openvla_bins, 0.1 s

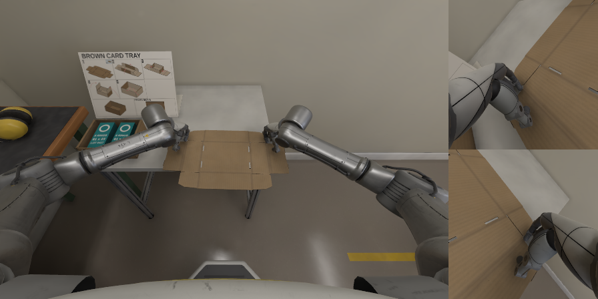R 205 -16 822, 6 73 68, -32 -63 70, 25, tips 15 20 122, 17 76 123, 6 47 80, -11 43 71. L -190 -22 824, -6 72 69, -34 64 -69, 26, tips 15 -21 122, 17 -80 124, 6 -47 80, -11 -43 71. Base. Head 0 52. Camera 647, 0 -61 -79

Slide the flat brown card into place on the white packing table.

127 129 127 127 127 126 63 128 128 128 128 129 129 128 128 128 128 128 128 127 129 127 128 128 128 65 128 128 128 128 128 128 128 128 128 128 128 128 128 128 128 128 128
